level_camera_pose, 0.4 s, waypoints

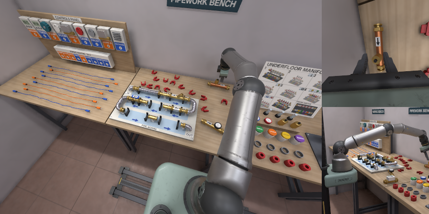R 460 600 713, 28 94 21, -31 29 -90, 38. Base. Camera 708, 0 81 59, 100 0 0
R615650428528594521469529410038 B500500500

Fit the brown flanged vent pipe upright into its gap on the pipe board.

R619651430529593521469530410038
